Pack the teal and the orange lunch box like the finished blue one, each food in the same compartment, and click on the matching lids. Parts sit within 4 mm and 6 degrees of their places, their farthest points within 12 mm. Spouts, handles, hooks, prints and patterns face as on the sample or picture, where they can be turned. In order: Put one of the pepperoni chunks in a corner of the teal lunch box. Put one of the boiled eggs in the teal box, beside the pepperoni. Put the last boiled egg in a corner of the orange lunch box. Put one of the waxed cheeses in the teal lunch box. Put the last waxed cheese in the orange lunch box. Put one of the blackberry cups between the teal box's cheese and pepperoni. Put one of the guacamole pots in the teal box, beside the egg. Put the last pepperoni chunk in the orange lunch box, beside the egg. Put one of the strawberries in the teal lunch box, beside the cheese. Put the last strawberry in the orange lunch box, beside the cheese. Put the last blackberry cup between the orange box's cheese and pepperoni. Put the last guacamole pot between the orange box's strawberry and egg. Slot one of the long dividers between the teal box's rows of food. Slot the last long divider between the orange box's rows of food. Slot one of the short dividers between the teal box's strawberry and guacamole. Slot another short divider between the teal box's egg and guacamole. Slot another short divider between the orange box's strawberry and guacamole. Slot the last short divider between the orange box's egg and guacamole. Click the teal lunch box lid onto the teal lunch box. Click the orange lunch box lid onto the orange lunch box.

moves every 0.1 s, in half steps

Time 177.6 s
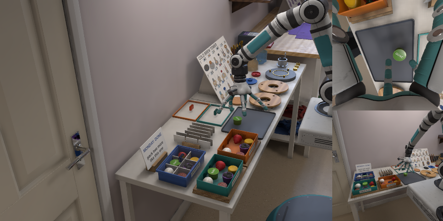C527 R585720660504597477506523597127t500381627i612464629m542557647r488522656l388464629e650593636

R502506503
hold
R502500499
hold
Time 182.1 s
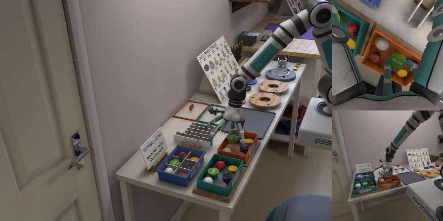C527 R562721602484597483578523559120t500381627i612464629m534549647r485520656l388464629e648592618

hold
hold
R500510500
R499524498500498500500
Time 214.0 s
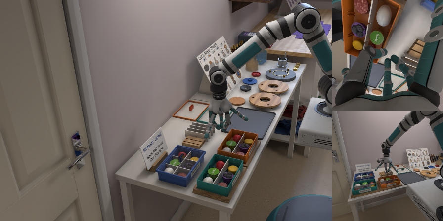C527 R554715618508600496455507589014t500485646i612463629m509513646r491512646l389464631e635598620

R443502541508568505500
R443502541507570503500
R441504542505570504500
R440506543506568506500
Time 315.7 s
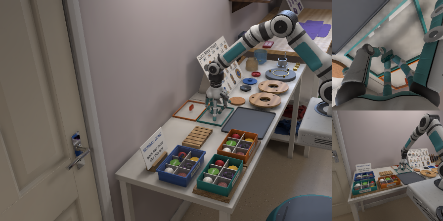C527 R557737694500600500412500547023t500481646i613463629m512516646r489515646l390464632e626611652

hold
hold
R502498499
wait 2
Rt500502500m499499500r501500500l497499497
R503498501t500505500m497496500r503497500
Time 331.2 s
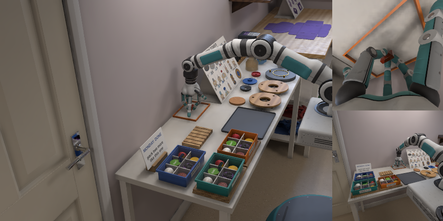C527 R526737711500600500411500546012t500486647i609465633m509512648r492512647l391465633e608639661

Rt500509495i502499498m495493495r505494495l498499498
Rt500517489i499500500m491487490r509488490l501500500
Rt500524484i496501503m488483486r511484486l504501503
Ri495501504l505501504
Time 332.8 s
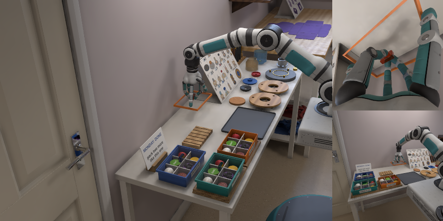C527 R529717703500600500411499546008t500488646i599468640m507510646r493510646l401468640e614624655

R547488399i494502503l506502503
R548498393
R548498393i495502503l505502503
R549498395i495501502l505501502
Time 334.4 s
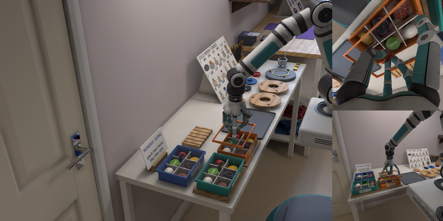C527 R569716610500600501411499546008t500488646i589471645m507510646r493510646l411471645e650591617

R518504465
R508504486m492482488r507482488
R502502496
hold
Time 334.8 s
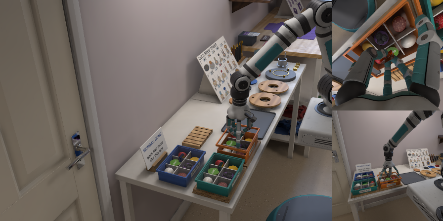C527 R572718605500600501411500546008t500488646i589471645m507510646r493510646l411471645e651591616

hold
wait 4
R502498503
hold
hold
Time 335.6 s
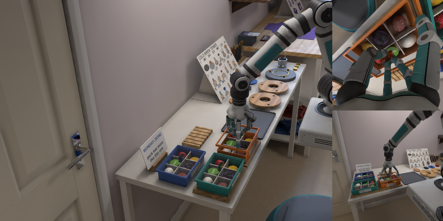C527 R571718606500600500411500546008t500488646i589471645m507510646r493510646l411471645e650591616

Rm493482488r506482488
R503500501
R503510501500502500500
R504520500
R504520500
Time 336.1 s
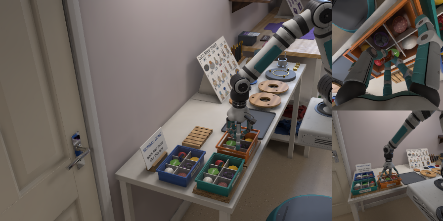C527 R572721605500600500412500547008t500488646i589471645m507510646r493510646l411471645e649592616

R503514501
R501512502
R501512502
R503512501
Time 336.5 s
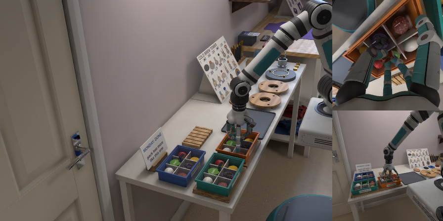C527 R572724606500600500412500547008t500488646i589471645m507510646r493510646l411471645e647593616

R503512501m494481488
R503516501
R503522501
R503528501m488484487r511484488
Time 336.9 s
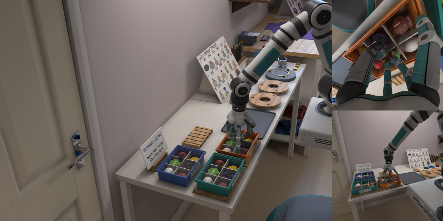C527 R572724606500600500412500547008t500488646i589471645m507510646r493510645l411471645e646593616

R503532501
R503534501
R503530501
R503516501
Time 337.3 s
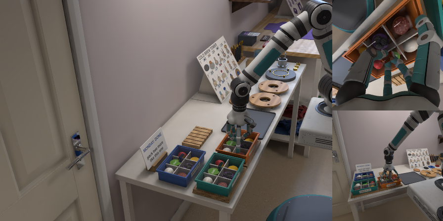C527 R572724605500600500412500547008t500489645i589471645m506510645r494510645l411471645e645593616

R503502501
R503498501
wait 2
Rt500511493m494491494r506491494
R503498501t500499500m500499500r500499500
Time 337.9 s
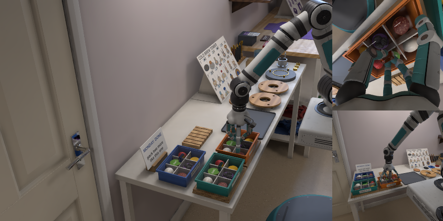C527 R572724605500600500412500547008t500488646i589471645m506510646r493510646l411471645e646593616

Rm500501500r500501500
R503498501
Rt500500499m500500499r500500499
Rt500499499i502500499m501500499r499500499l498500499
Rt500495499i503499499m503504499r497504499l497499499
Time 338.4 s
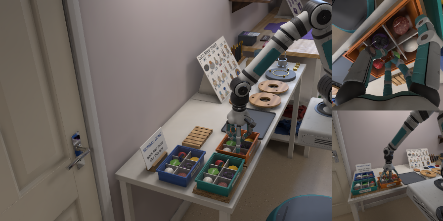C527 R572724605500600500412500547013t500486646i589471645m508512646r493512646l411471645e646593616

Rt500490500i513496493m507508500r493508500l487496493
Rt500488501i516495490m509510500r491510500l484495490
Rt500488501i515495490m508510501r492510501l485495490
Rt500489501i511497492m507509501r493509501l489497492
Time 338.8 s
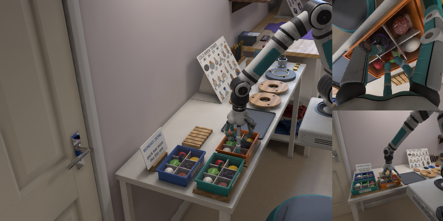C527 R572724605500600500412500547037t500473646i604466636m515521646r485521646l396466636e646593616

Rt500489501i508498494m507509501r493509501l492498494
Rt500489500m507509500r493509500
Rt500488500i503499497m507510500r493510500l498499498
Rt500488500m507510500r493510500l499499499
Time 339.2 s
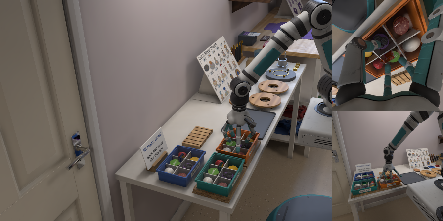C527 R572724605500600500412500547064t500459647i612464630m523532646r477532646l388464630e646593616

hold
Ri502499498
Ri503499497m502502500r498502500l499500499
R501494502
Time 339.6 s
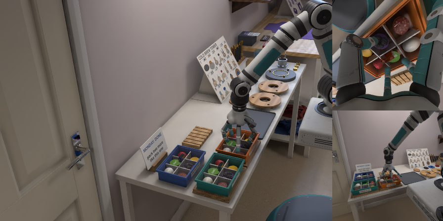C527 R572724605500600500412500547080t500451647i612464630m528539646r472539646l388463630e646593616

R501486502
R503472501
R503454501l498499498
R503440501
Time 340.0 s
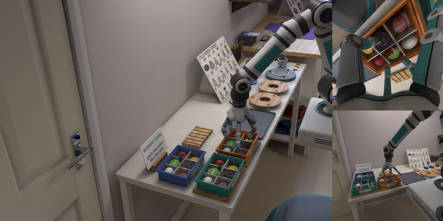C527 R572718605500600500412500547081t500451647i612464630m529539646r471539646l389464631e650591616

R503434501
R503432501l499500499
R501432502
R501442502
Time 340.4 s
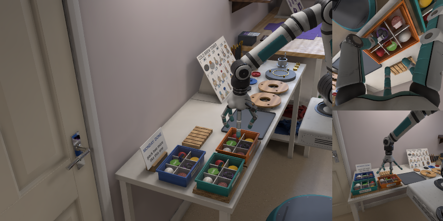C527 R572703606500600500412500547081t500451647i612464630m529539646r471539646l388464630e659589617

R503456501
R503472501
R501486502
R501494502
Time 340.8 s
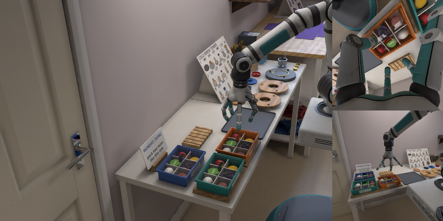C527 R572697606500600500412500547081t500451647i612464630m529539646r471539646l389464631e662588618

hold
hold
hold
hold
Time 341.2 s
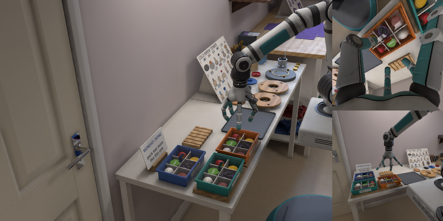C527 R572697606500600500412500547081t500451647i612464630m529539646r471539646l389464631e662588618

hold
hold
hold
hold
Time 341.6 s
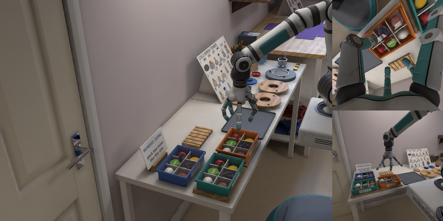C527 R572697606500600500412500547081t500451647i612464630m529539646r471539646l389464631e662588618

done
